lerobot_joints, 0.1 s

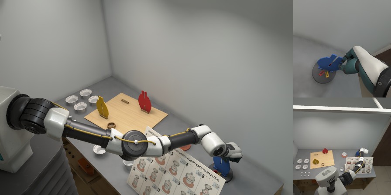R joints 23 59 38 61 -40 -1, 375 -793 126, 15 3 -99, 71 -70 9, 0, tips 15 41 124, 16 54 125, 6 44 67, -9 40 59, -20 39 54. Torso joints 431. Base. Camera -564 -822 1117, 75 32 -58, 35 -94 -6
{"j1.pos": 22.9, "j2.pos": 59.4, "j3.pos": 37.6, "j4.pos": 61.4, "j5.pos": -40.0, "j6.pos": -1.1, "grip.pos": 0, "thumb_x.pos": 14.6, "thumb_y.pos": 40.7, "thumb_z.pos": 123.8, "index_x.pos": 16.3, "index_y.pos": 54.0, "index_z.pos": 125.4, "middle_x.pos": 6.2, "middle_y.pos": 43.8, "middle_z.pos": 66.7, "ring_x.pos": -9.4, "ring_y.pos": 40.2, "ring_z.pos": 59.0, "little_x.pos": -20.1, "little_y.pos": 38.8, "little_z.pos": 53.6, "t1.pos": 430.7, "forward.pos": 0.0, "left.pos": 0.0, "turn_left.pos": 0.0}

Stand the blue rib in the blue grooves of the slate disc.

{"j1.pos": 24.4, "j2.pos": 58.9, "j3.pos": 36.0, "j4.pos": 61.3, "j5.pos": -39.8, "j6.pos": -2.6, "grip.pos": 0, "thumb_x.pos": 15.9, "thumb_y.pos": 48.8, "thumb_z.pos": 120.9, "index_x.pos": 17.7, "index_y.pos": 46.4, "index_z.pos": 122.8, "middle_x.pos": 6.1, "middle_y.pos": 43.7, "middle_z.pos": 66.5, "ring_x.pos": -9.6, "ring_y.pos": 40.5, "ring_z.pos": 58.6, "little_x.pos": -19.8, "little_y.pos": 39.3, "little_z.pos": 53.9, "t1.pos": 430.7, "forward.pos": 0.1, "left.pos": -0.2, "turn_left.pos": 0.0}
